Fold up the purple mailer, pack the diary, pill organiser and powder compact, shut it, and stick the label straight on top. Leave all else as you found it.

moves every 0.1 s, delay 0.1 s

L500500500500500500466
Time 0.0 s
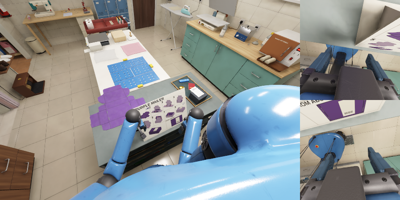C553 R566697329500600500591500542094e541653255 L479685319500600500591500542094e455650246

L512489500504506495500
L531472500509516487500
L543461500511523483500
L547458501510525482500
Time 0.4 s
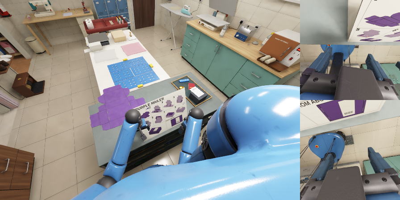C553 R566697329500600500591500542094e541653255 L493672319521597510596478516094e456650245

L545457509509525483500
L540456521508525484500
L529461534506524487500
L516467546504524490500
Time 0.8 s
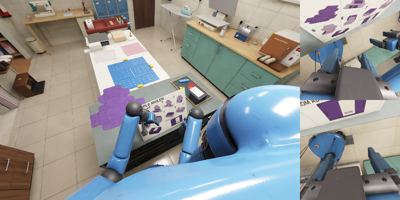C553 R566697329500600500591500542094e541653255 L508656328543590509589460481060e460645258

L508471551503525491500
L504473553502526492500
L503474553504524491500
L503474552507522489500
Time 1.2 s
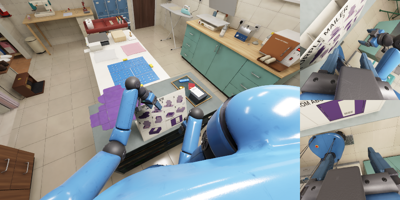C553 R566697329500600500591500542094e541653254 L511642353557582493566449444060e461627283

L503477547509519488500
L503480541509515488500
L502483538509512489500
L501487529508509491500
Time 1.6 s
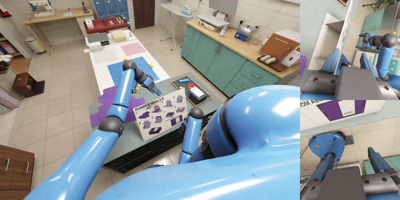C553 R566697329500600500591500542094e541653255 L512634370567573488543448426060e459606299

L500494514505504496500
hold
hold
L500500499500500500500
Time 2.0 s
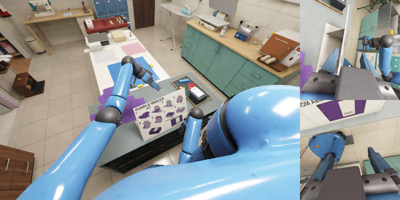C553 R566697329500600500591500542094e541653255 L512632373570571489538450422060e459601302

hold
hold
R500501500 L500502500
R500507500e500508500 L500508500e500508500
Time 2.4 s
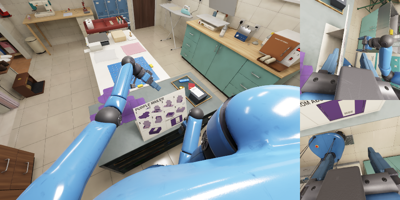C553 R566697329500600500591500542094e541653255 L512633373570571489538450422060e459601302

R500516499e500517500 L500516499e500517500
R500522499e500521500 L500522500e500522500
R500525500e500521499 L500525500e500522500
R500525500e500520499 L500525500e500521500
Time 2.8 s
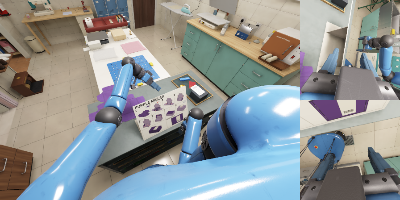C553 R566698329500600500591500542094e541653254 L512634373570571488538450422060e459601302

R500520500e500520500 L500521500e500520500
R500516500e500520501 L500516500e500520500
R500511500e501519501 L500511500e500518501
hold
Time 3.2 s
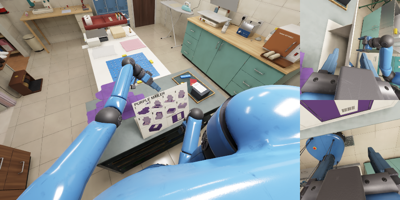C553 R566697329500600500591500542094e541653254 L512633373570571489538450422060e459601302

hold
R500500500
hold
hold
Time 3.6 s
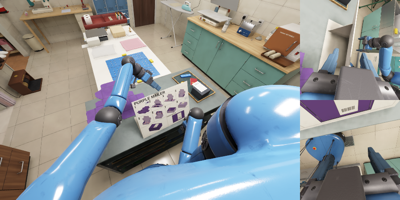C553 R566697329500600500591500542094e541653255 L512633373570571488538450422060e459601302

L512512497
L524524495
L528529494
L526525495500499500500
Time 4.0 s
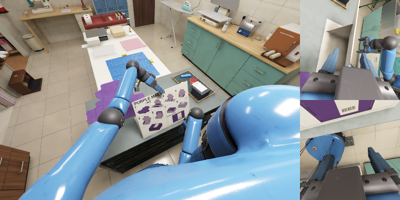C553 R566697329500600500591500542094e541653255 L520641372570571488538450422060e463602300

L516515497
hold
L499500500
L499500500500500500460
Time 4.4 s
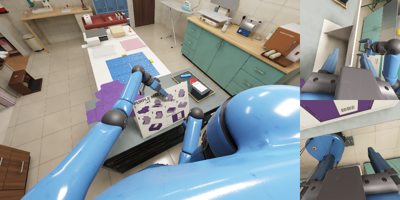C553 R566697329500600500591500542094e541653255 L524645371570571489539450423060e465602300

L499500500500500500460
L500499500500500500460
hold
L500500500500500500460
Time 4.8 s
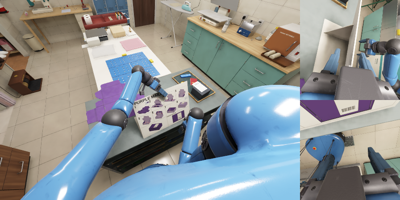C553 R566697329500600500591500542094e541653255 L524645371570571489539450423039e465602300

L500500500500500500467
hold
hold
hold
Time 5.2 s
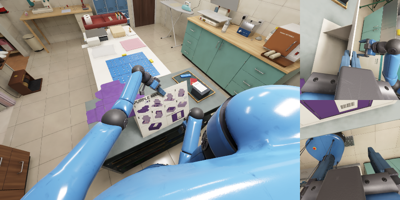C553 R566697329500600500591500542094e541653255 L524645371570571489539450423007e465602300

hold
L500483500500500500497
L497469500
L480475502500497500500
L460491503500493499500
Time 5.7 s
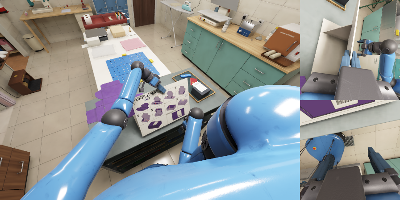C553 R566697329500600500591500542094e540653254 L520636371569572490541450423007e463604299

L452498504500491499500
L451499504500491499500
L452499503500492499500
L453499503500492500500
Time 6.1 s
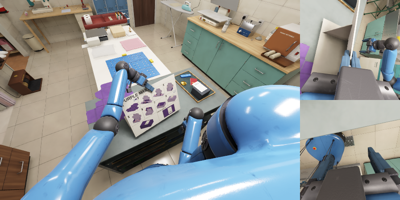C553 R566697329500600500591500542094e541653255 L499636373571571500550450429007e452613295

L453499503500492500500
L453500502499492500500
L452499503499491500500
L452499503500491499500
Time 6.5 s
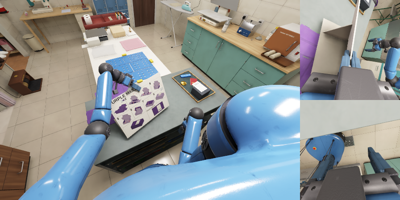C553 R566697329500600500591500542094e540653255 L478636375569571509559450437007e442617293

L451499502500491499500
L452500501499491500500
L453499501499491500500
L453499501500491500500
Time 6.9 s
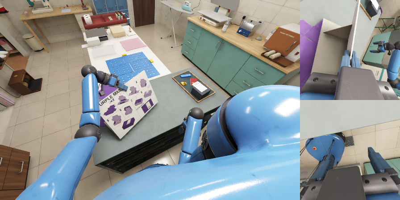C553 R566697329500600500591500542094e541653254 L456636376568571519568450446007e432619290

L452499501500491500500
L452499501500491500500
L452498501500491499500
L452499500500491499500
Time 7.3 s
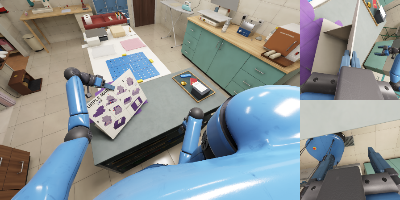C553 R566697329500600500591500542094e541653254 L435636376564571529574450456007e422619288

L452499500500491500500
L451499500499490500500
L452499499499490500500
L455499499500491500500
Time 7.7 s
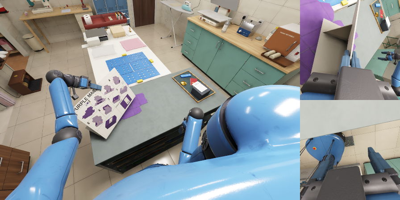C553 R566697329500600500591500542094e541653254 L413636376559571537580450467007e413616286

L473499499
L492499499500498500500
L501498500
hold
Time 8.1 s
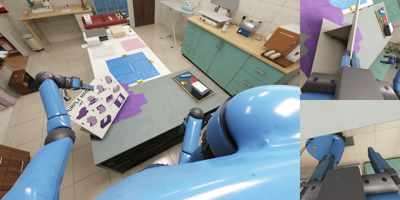C553 R566697329500600500591500542094e541653254 L406636376557571541582451471007e410615285

hold
hold
R478499515502497503500
R456499530504494505500 L500499499500500499500
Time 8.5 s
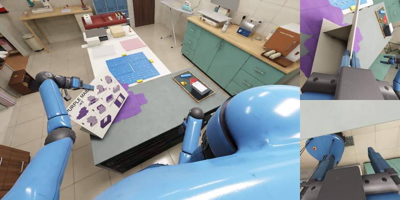C553 R560697334497600502589502545094e542653256 L406636376557571541582451471007e410615285

R449498535505493505500 L500499500
R449498536505492506500 L500499500499500499500
R449498536505492507500
R449498535506493507500
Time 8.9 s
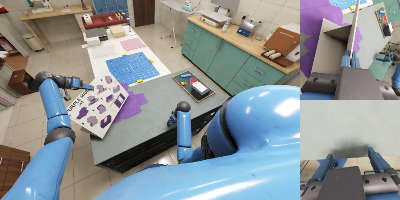C553 R540696347490599507584505554094e544654264 L406636376558571540582450471007e410615285

R449498535506493506500
R449498535506493506500
R449498536507493506500
R449498536507493506500
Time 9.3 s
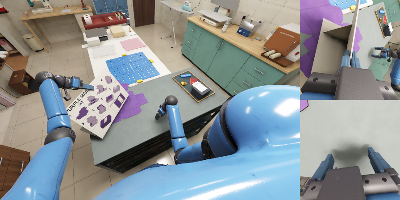C553 R514696365479597515577506564094e542653277 L406636376558571540582450471007e410615285

R449497536507493505500
R449497536507493505500
R449497536507493506500
R449497535507493505500
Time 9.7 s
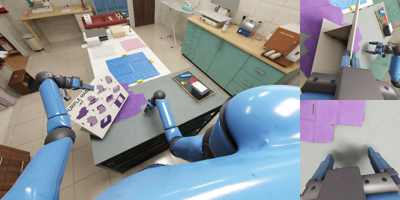C553 R495695378471593521570506571094e536650290 L406636376558571540582450471007e410615285

R449498535507493505500
R449498536508493505500
R450497536508493505500
R453497533507494504500
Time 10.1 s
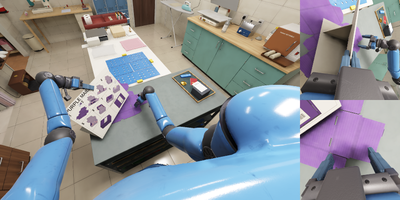C553 R472695394462589527561502579094e526643305 L406636376558571540582450471007e410615285

R471497520505497503500
hold
hold
hold
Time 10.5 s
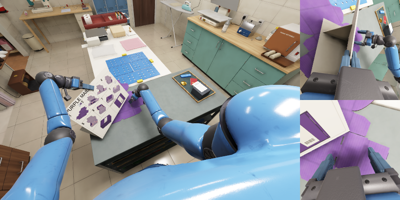C553 R465694399460587529559500581094e523639310 L406636376558571540582450471007e410615285

R501499500
hold
R498499499
R494497495500499500500
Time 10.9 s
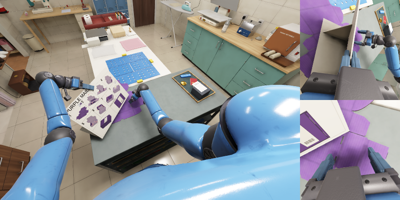C553 R464694399459586530559500580094e523639309 L406636376558571540582450471007e410615285

R494497494
R497498496
hold
hold
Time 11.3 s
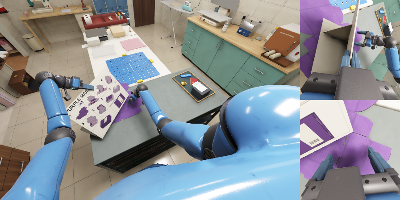C553 R463694397459586529559500581094e522640309 L406636376558571540582450471007e410615285

hold
R500512501
R500522501
R501520500
R501513500
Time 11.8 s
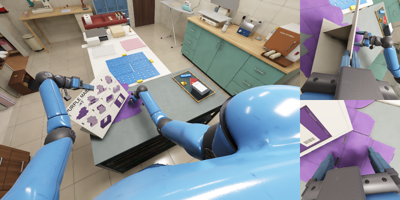C553 R463701398459587529559500581094e522639309 L406636376558571540582450471007e410615285

R500506500
R500504499500499499500
hold
hold
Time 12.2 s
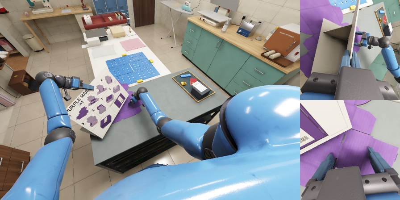C553 R462701399459586530558500581094e521639311 L406636377558571540582450471007e409615286

R507505496
R513505493
R518505491
R519505490
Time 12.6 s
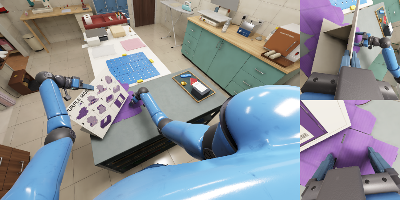C553 R466701397459586530558500581094e525641307 L406636376558571540582450471007e410615285

R519505490
R518505491
R518505492
R518505492
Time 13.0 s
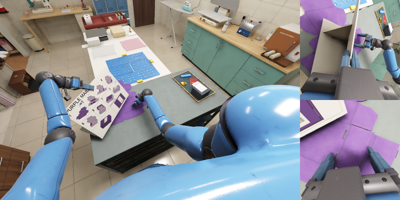C553 R472701394459586530558499582094e529645302 L406636377558571540582450471007e410615286

R519505491
R519505491
R519505491
R518505491
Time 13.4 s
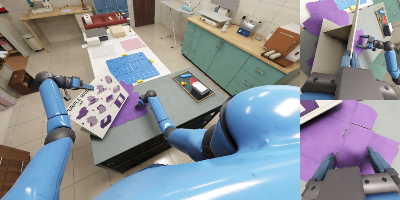C553 R480701390459586530558500581094e532647298 L406636376558571540582450471007e410615285

R518505491
R518505491
R518505491499499499500
R519505491
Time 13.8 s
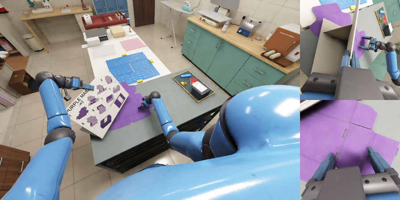C553 R487701387458586530558500582094e536649293 L406636376558571540582450471007e410615285

R518505491
R518505490
R518505490
R518505491
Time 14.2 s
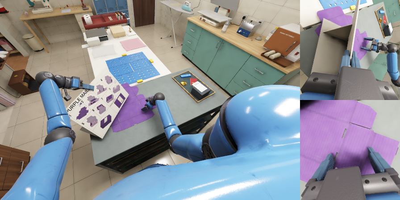C553 R493701384458586530557500582094e538651289 L406636376558571540582450471007e410615285

R519505491
R517505491
R511505494
hold
